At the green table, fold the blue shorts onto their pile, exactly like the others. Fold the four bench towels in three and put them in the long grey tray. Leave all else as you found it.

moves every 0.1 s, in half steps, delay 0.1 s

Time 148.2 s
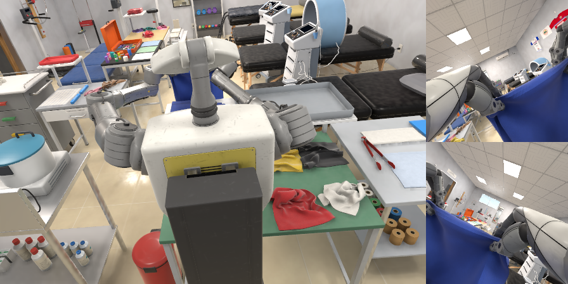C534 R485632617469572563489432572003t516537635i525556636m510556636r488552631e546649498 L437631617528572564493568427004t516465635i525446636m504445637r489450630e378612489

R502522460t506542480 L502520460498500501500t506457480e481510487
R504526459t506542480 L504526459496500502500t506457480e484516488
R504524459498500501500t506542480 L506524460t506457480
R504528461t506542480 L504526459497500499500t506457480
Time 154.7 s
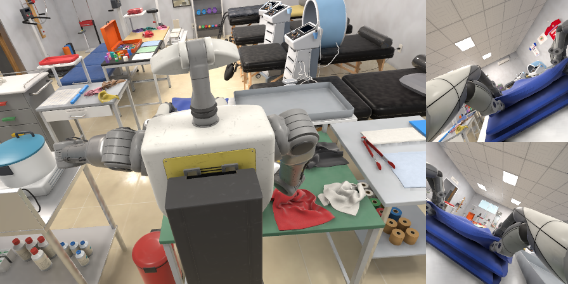C534 R484666561468565569489425565003t516537635i525556636m510556636r488552631e556692453 L437666562527565571493575434003t516465635i525446636m504446637r489450631e353640456

Rt506542480 Lt506457480
Rt506542480 Lt506457480
Rt506541481i494477489r500496498 L501498497501500502500t505458481i494522489
R502496499t503529488i497487495m497494496r500503499 L502496499t503470488i497512494m501505495r500496500
Rt500506497i499505499m498507499r500515501 Lt500492497i500492501m502488500r500489500
R503494501t499492499i500516500m499513499r501519500 L502494499t499506499i500483500m502484499r500479501
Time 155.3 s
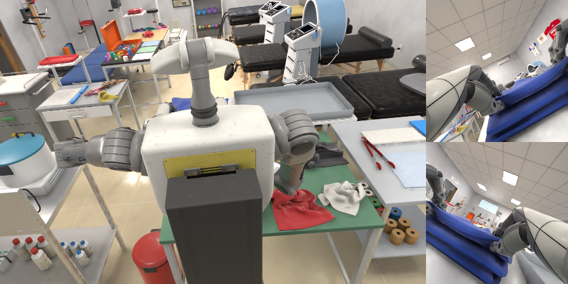C534 R484665562468565569489425565005t516538635i525558637m508560636r488558631e556692453 L437665562527565571492575434006t516463635i526442636m505441636r489444631e353640457

R503492501t498489499i499517500m498514499r501514500 L503492501t498510499i500483499m501486499r500482501e501492508
R503492501t498488499i499515498m498512499r500510500 L503490501t498512500i499486498m501490499r500488500
R503494501t499493500i500505499m499505500r500504500 L503492501t499507499i499495499m500496499
R503494501t500499500i500500499 L503492501t499504500i499500500m500499500r500499500
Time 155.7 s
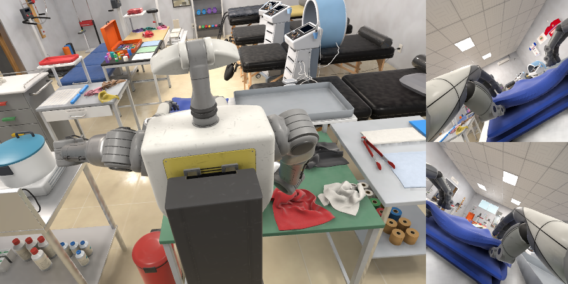C534 R484664562468565569489425565034t514525634i524576635m506575635r489574631e556692454 L437664563527565571492575434034t514475634i525425635m507426635r489426631e353638457

Rt500502501 Li500502501
R502496499m500499500 Lt500499500
Rt500502500 Lt500497500
Lt501497500
R503498497 Lt501497500
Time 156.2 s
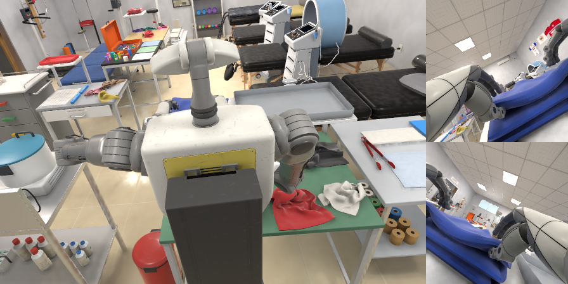C534 R484664563468565569489425565031t515527634i524574635m507574635r489574631e556691455 L437664563527565571492575434032t515474634i525426636m507426635r489426631e353638458

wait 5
R502500499 L502498499
hold
R504498498
Lt500499500
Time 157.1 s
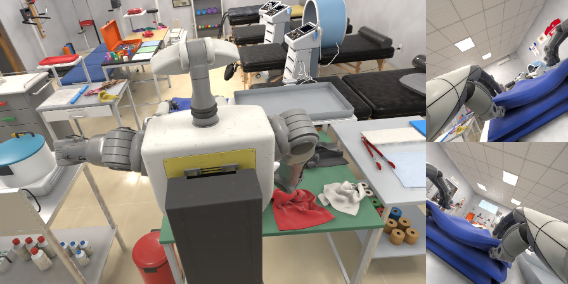C534 R484664563468565569489425565030t515527634i524574635m507574635r489574631e556691455 L437664563527565571492575434031t515473634i525426636m507426635r489426631e353638458

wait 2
R503498492 L503498492
R503498483 L503498483
R503500472 L505498472
R503498463 L504498465
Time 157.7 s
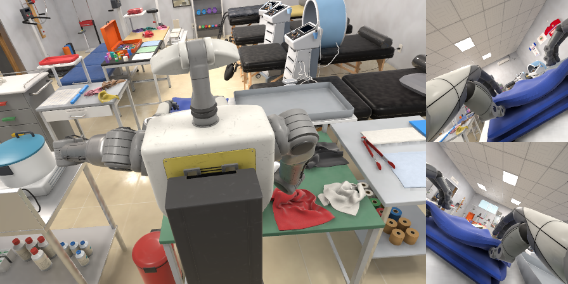C534 R485664561468565569489425565030t515527634i524574635m507574635r489574631e556693453 L437664561527565571492575434031t515473634i525426636m507426635r489426631e352638456

R504498459 L504498461e492498486
R504498461 L504498459e492496488
R504498461 L504496461e490496487
R504498461 L505498463e492500486
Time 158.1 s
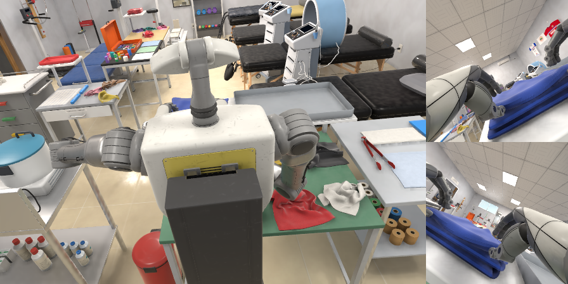C534 R485664553468565569489425565030t515528634i524574635m507574635r489574631e557695447 L437664553527565571492575434030t515473634i525426636m507426635r489426631e349638453

R503496468 L505498467e492500488
R504496474 L504498474e494500492
L504496485
R502498495 L504496494
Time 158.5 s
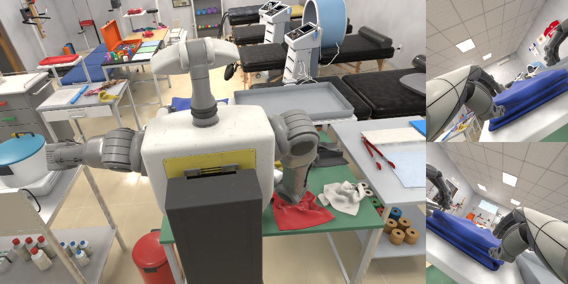C534 R485664547468565569489425565030t515528634i524574635m507574635r489574631e558696444 L438664547527565571492575434030t515473634i525426636m507426635r489426631e348637450

hold
hold
R508490494498500495500t500498500i500501500m500502500r500502500 L499490494495500504500t500501500i500499500m500499500r500499500
R516482493492498488500t500497500i500502501m500503500r500503500 L495482489491498509500t500503500i500497500m500497500r500497500
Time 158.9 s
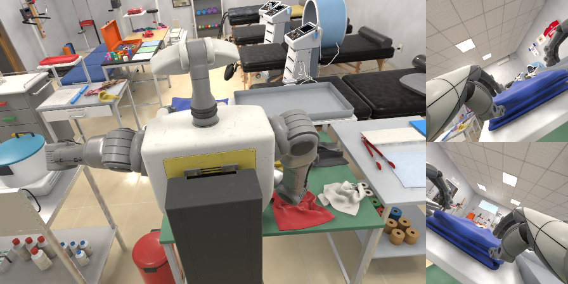C534 R485664547468565569488425566030t515527634i524574635m507574635r489574631e559696445 L438664547527566571492575434030t515473634i525426636m507426635r489426631e348636450

R526472490486494482500 L492472486485494515500
R534466487481494478500 L489466485479492521500
R538462487480494474500e552444578 L486462484475492522500
R538460487478492475500e548438577 L484460483475494522500
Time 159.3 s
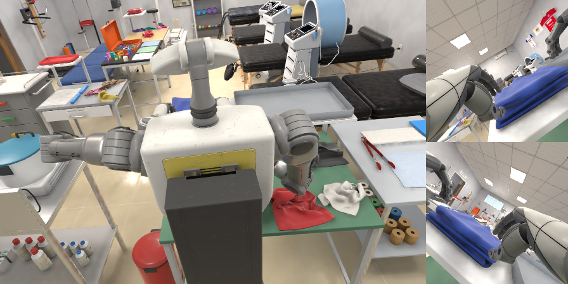C534 R491659544476576560476435572036t514525634i524576636m507577635r489577631e569687457 L435658544516576563487564425036t514475634i525424636m507423635r489423631e346623454

R537460490479492477500e542436573 L480460485477494521500
R537460490477492477500e535436568 L478458486475494518500
R540460491475490483500 L476456486472494510500
R542458492471488489500 L475454489469494505500
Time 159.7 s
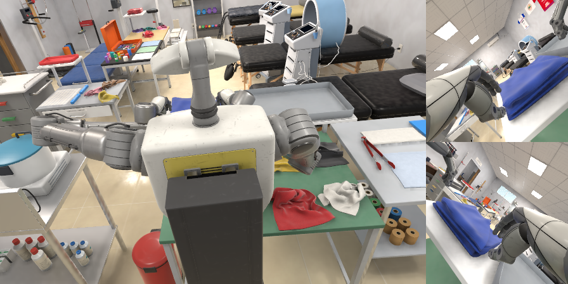C534 R499651542486588546462453579036t514525634i524576636m507577635r489577631e577674471 L430651541503588548483548414036t514476634i525424636m507423635r489423631e344606455

R543456494469488490500 L474452490470496500500
R544456496469488490500 L472452491469496499500
R547456497472488491500 L470450492469494499500
R545458498472488491500 L472452491470494500500
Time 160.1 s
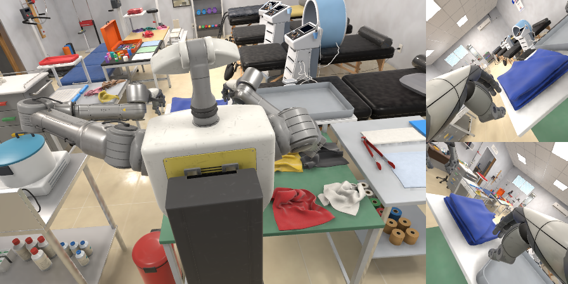C534 R508643541490596525452474584036t514525634i524576636m507577635r489577631e584661480 L423642539501596527486527405036t514476634i525424636m507423635r489423631e344590452

R538466496475490494500 L477458493476496500500e508442492
R527474497482494495500e524452520 L484468494482498499500e506460495
R516484497e520466511 L491480495489500500500
R505492498497498499500e509484505 L498492496496500500500
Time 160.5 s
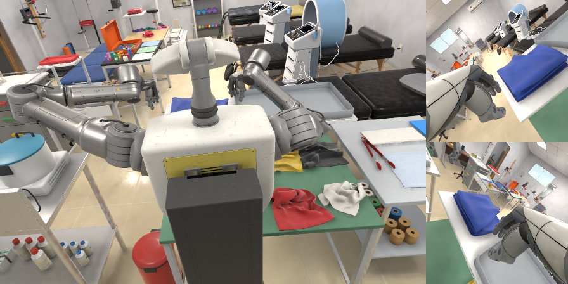C534 R516637540494599510446489583036t514525634i524576636m507577635r489577631e588651485 L419635537501599511488511401036t514476634i525424636m507423635r489423631e344582450

hold
hold
hold
L501498497
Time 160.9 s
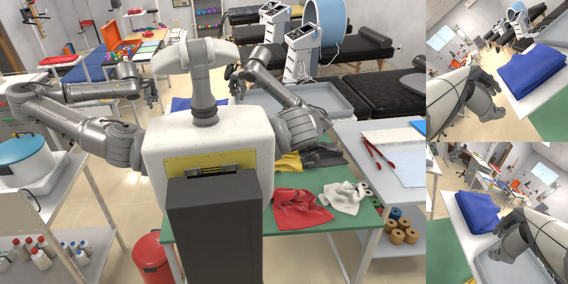C534 R516637540494599509445489583036t514525634i524576636m507577635r489577631e589651485 L418634537502599510488510401036t514476634i525424636m507423635r489423631e344582450

R501500497 L499498498
hold
R501500497 L499500498
hold
hold
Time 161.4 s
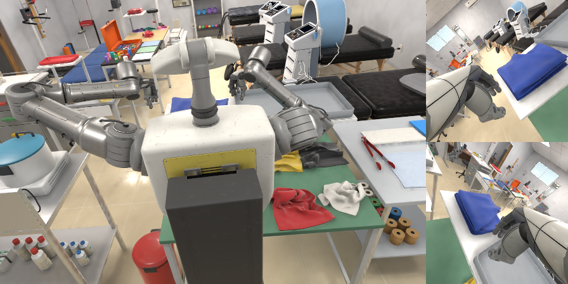C534 R516637540494599509445489583036t514525634i524576636m507577635r489577631e588651485 L418635537502599510488510401036t514476634i525424636m507423635r489423631e344582450

hold
B499498500
B496492500
B491484500
B486475500
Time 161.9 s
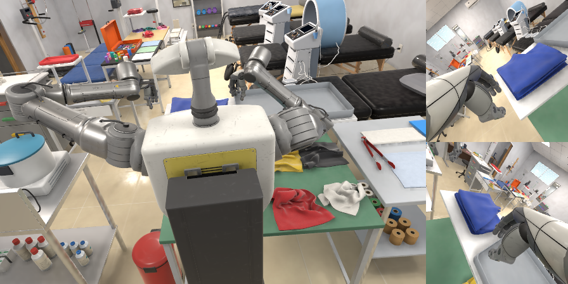C534 R517637539495599509445490583036t514525634i524576636m507577635r489577631e592651483 L419635537502599510488510401036t514476634i525424636m507423635r489423631e348582448

L512492492501500502500 B482467500
B478460500
B474454500
B471448501
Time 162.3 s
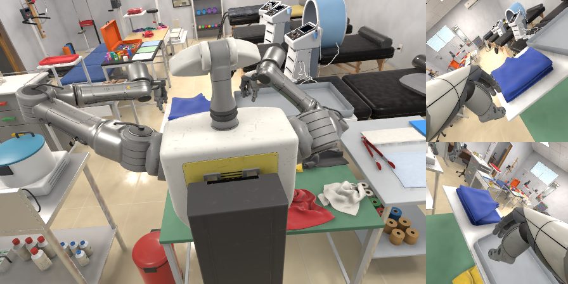C534 R533637531494599509445489583036t514525634i524576636m507577635r489577631e609651474 L436634529501599510488510401036t514476634i525424636m507423635r489423631e365582440

B469444501
B467440500
B466438500
B466438500
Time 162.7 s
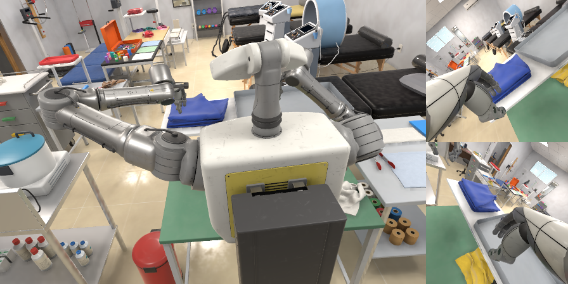C534 R557637519494599509445489583036t514525634i524576636m507577635r489577631e634651462 L460635516501599510488510401036t514476634i525424636m507423635r489423631e390582427

B467439500
B468442500
B470445501
B472449500
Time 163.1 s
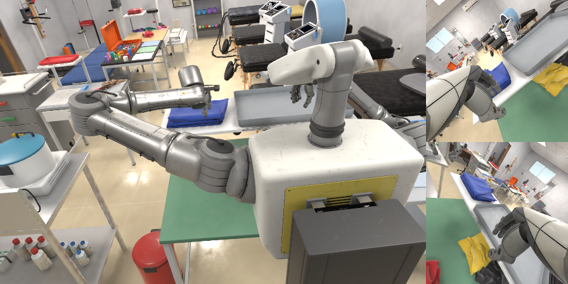C534 R584637507494599509445489583036t514525634i524576636m507577635r489577631e660651450 L487634504501599510488510401036t514476634i525424636m507423635r489423631e415582415

B475455500
B479462500
B483469500
B487477500
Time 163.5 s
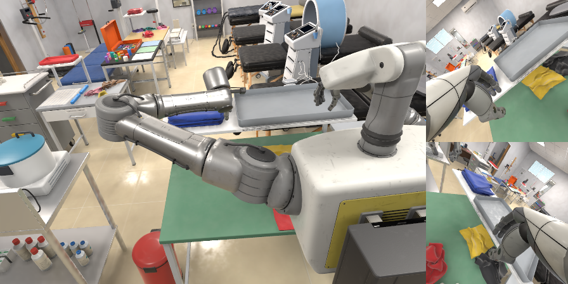C534 R603637497494599509445489583036t514525634i524576636m507577635r489577631e677651442 L506634494501599510488510401036t514476634i525424636m507423635r489423631e433582406

B492487500
hold
hold
hold
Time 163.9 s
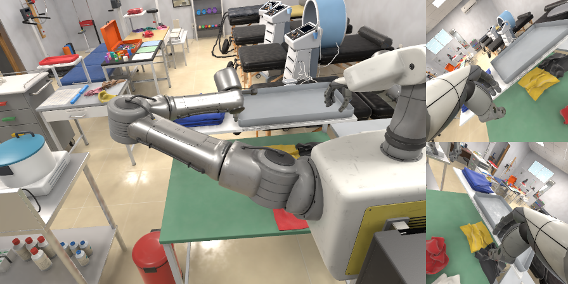C534 R608637495494599509445489583036t514525634i524576636m507577635r489577631e680651440 L510634492501599510488510401036t514476634i525424636m507423635r489423631e436582404

hold
hold
hold
R503502497 L503500497
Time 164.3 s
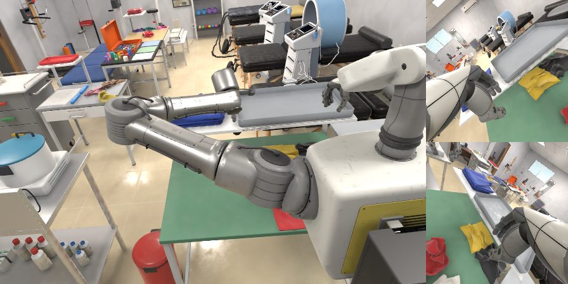C534 R607637495494599509445489583036t514525634i524576636m507577635r489577631e680651440 L509635492501599510488510401036t514476634i525424636m507423635r489423631e436582404

R499512498e498514501 L499512498e502516505
R499524498e498526501 L500526500e502530505
R499536498e498538501 L502538499e502540505
R502546499e499544498 L501546497e502546505
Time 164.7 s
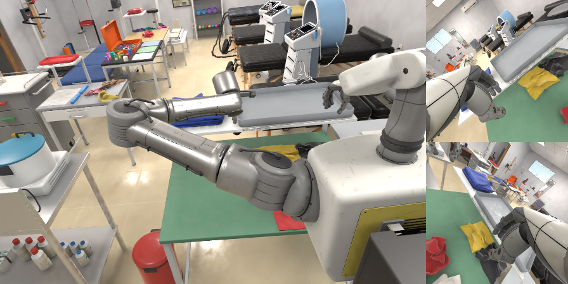C534 R607641495494599509445489583036t514525634i524576636m507577635r489577631e680656440 L509639492501599510488510401036t514476634i525424636m507423635r489423631e436587404

R503550497e500548496 L503548497e502548505
R503544497e499544498 L503542497e502546505
R501540497e498542501 L501540497e502544505
R501540497e498542501 L501540497e502544504
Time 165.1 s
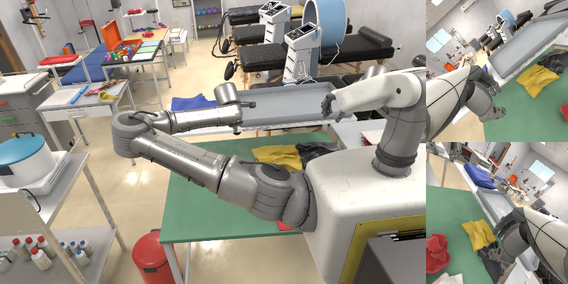C534 R607652495494599509445489583036t514525634i524576636m507577635r489577631e680666439 L510649492501599510488510401036t514476634i525424636m507423635r489423631e436596405

R501540497e498542501 L501540497e502544505
R501540497e498542501 L501540497e502544505
R501540497e498542501 L501540497e502544505
R501536497e499540503 L501536497e502542504
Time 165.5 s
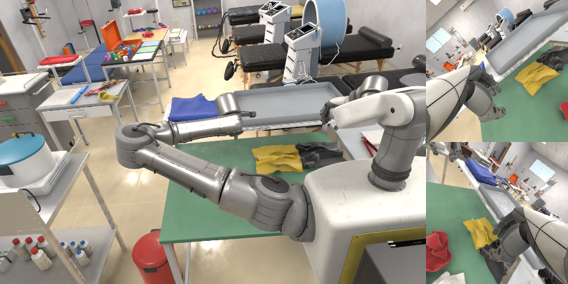C534 R607661495494599509445489583036t514525634i524576636m507577635r489577631e680675439 L509658492501599510488510401036t514476634i525424636m507423635r489423631e436605405

R501538497e499542503 L501538497e502542505
R502540499e498542501 L501540497e502544505
R502540499e498542501 L501540497e502544505
R501540497e500542500 L501538497e502542505
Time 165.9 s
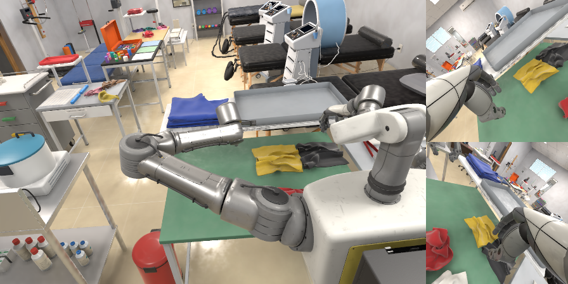C534 R607669495494599509445489583036t514525634i524576636m507577635r489577631e680683439 L509667492501599510488510401036t514476634i525424636m507423635r489423631e436614405

R501538497e498540501 L501536497e502542505
R503530497e497534503 L501530497e502538505
R501518497e497526508 L502518499e503528503
R501506497 L502506499
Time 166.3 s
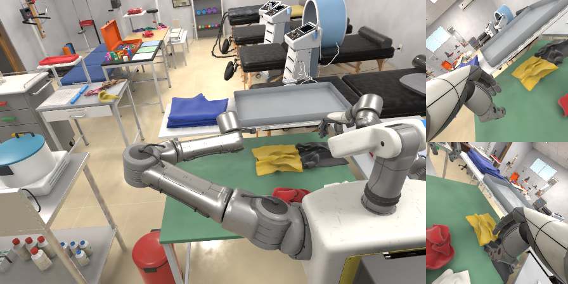C534 R607677495494599509445489583036t514525634i524576636m507577635r489577631e680691440 L509674492501599510488510401036t514476634i525424636m507423635r489423631e436621404

hold
hold
hold
hold
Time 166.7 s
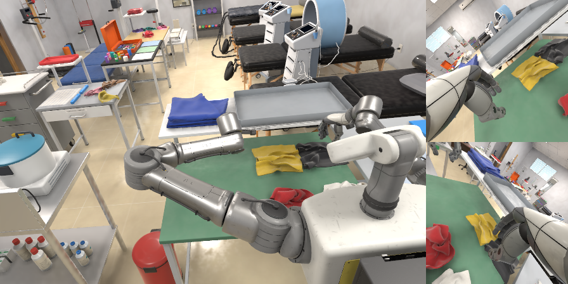C534 R607677495494599509445489583036t514525634i524576636m507577635r489577631e680691440 L509675492501599510488510401036t514476634i525424636m507423635r489423631e436622404

Re508492499
Re540462497
Re566432495 L503498497
Re571416492
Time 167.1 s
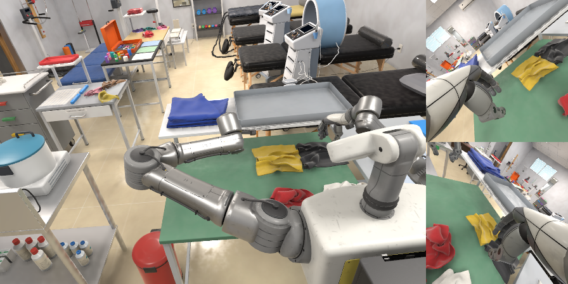C534 R607677495495599509445490583036t514525634i524576636m507577635r489577631e688683440 L509675492501599510488510401036t514476634i525424636m507423635r489423631e436622404

Re566410490
Re557408490
Re548406490
Re539406489
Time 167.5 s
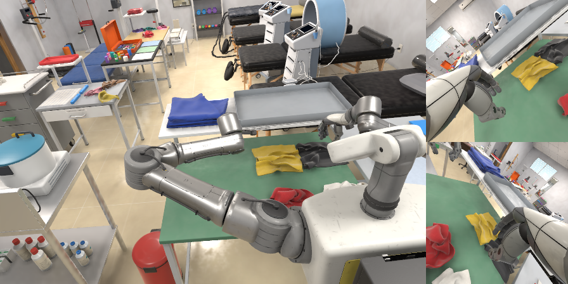C534 R607677495495599509445490583036t514525634i524576636m507577635r489577631e700664438 L510675492501599510488510401036t514476634i525424636m507423635r489423631e436622404

Re525430491
hold
hold
hold
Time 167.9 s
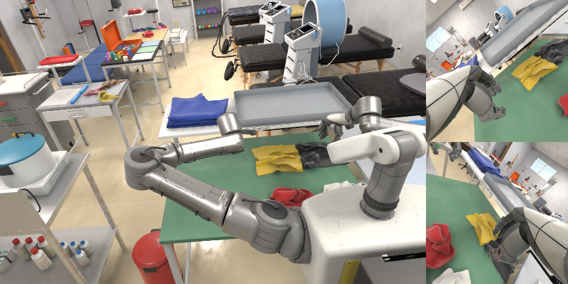C534 R607677495494599509445489583036t514525634i524576636m507577635r489577631e703655436 L510675492501599510488510401036t514476634i525424636m507423635r489423631e436622404

hold
R500514489500496500500 L512516488500504500500
R497532479500492500500 L526536475498510501500
R497552469499488498500 L541556464498516501500
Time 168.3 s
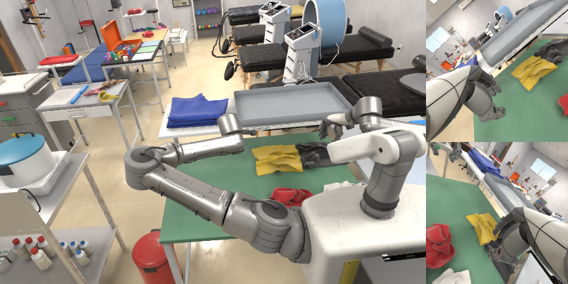C534 R607680494494599509444490582036t514525634i524576636m507577635r489577631e704657435 L511677491501599510486510401036t514476634i525424636m507423635r489423631e436624405

R495566460499484498500 L551572457498520501500
R494572457497482499500 L554578454498522501500
R492572458497482499500 L554578454497522499500
R493570459497482499500 L550574456497524499500e508546523
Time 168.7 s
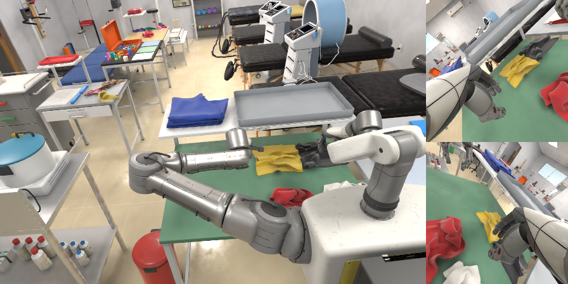C534 R606694486495600507434491575036t514525634i524576636m507577635r489577631e707665431 L522692482502600509472509404036t514476634i525424636m507423635r489423631e437633409

R494568461497482499500 L548572456496524502500e506544524
R494566463497482499500e505526482 L547568457498522501500e511548524
R494564463497482499500 L543568459497522499500
R494560463499482498500 L539564459497522499500
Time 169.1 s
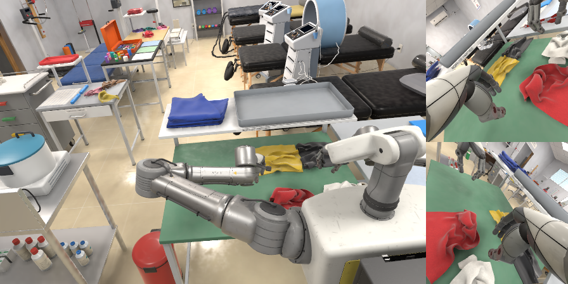C534 R604708478495600504425493565036t514525634i524576636m507577635r489577631e708671427 L532707473502600506456507410036t514476634i525424636m507423635r489423631e439643414

R494560463498482496500 L537564460496520502500
R495556465498484496500 L536560462496516502500
R496556467497488499500 L534558463498512501500
R497554469497490499500 L534554463498512501500
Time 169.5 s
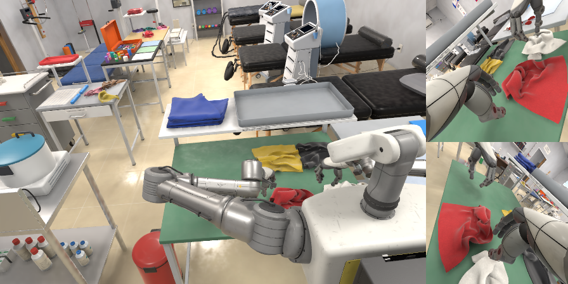C534 R603721471497600503417496556036t514525634i524576636m507577635r489577631e708678423 L540721465502600504444504417036t514476634i525423636m507423635r489423631e441654417

R495552469499490498500 L532552464498510501500
R495552469499490498500 L531552466498510501500e520544515
R495550469499490498500 L528550465498510501500
R495548469499490498500 L528548465498510501500
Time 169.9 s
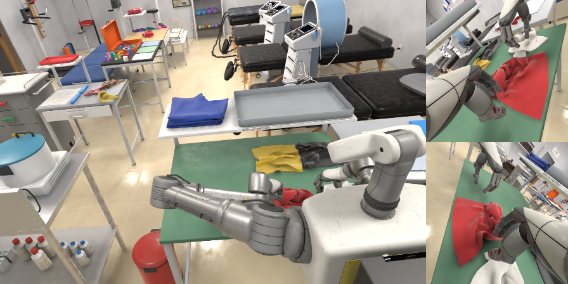C534 R602733465498600502413497550036t514525634i524576636m507577635r489577631e708684420 L546733458501600502438503421036t514476634i525424636m507423635r489423631e445665419

R496546471499490498500 L525546467498510501500
R496544471498490496500 L524544470498510501500
R497542473499490498500 L522542471498510501500
R497534479499492498500 L515532476498508501500
